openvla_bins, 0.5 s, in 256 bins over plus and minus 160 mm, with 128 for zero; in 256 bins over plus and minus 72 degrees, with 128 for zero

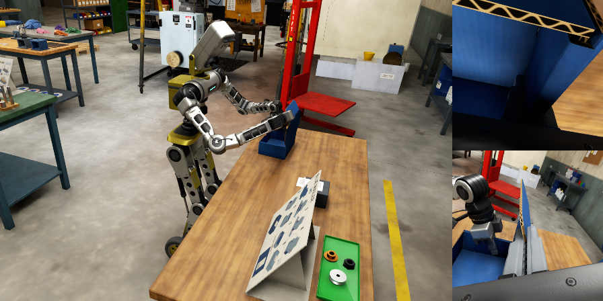R 328 -192 1737, 47 -29 83, 79 -29 -54, 2. L 374 -80 2018, 37 89 27, 41 -41 82, 9. Base. Camera 887, 4 -88 -47

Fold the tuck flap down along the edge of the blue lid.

117 146 143 87 169 48 0 128 128 128 128 128 128 1 128 128 128
